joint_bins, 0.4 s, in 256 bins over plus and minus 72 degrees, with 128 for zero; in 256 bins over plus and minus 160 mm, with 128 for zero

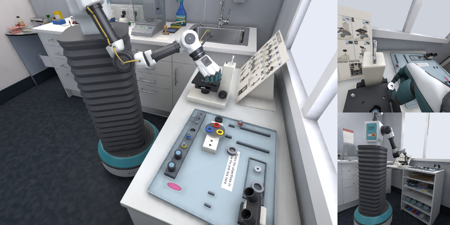R joints 15 17 93 -11 -77 74, 526 -407 957, 32 13 -94, 38 -93 0, 8, tips 14 30 124, 16 61 125, 7 44 64, -10 41 57, -21 41 52. Torso joints 449. Base. Camera 207 -1083 1382, 11 76 -65, 99 -16 -3

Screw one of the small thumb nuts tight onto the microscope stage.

157 111 83 89 93 199 0 129 129 127 128 128 128 128 128 128 127 129 127 128 128 128 128 128 128 128
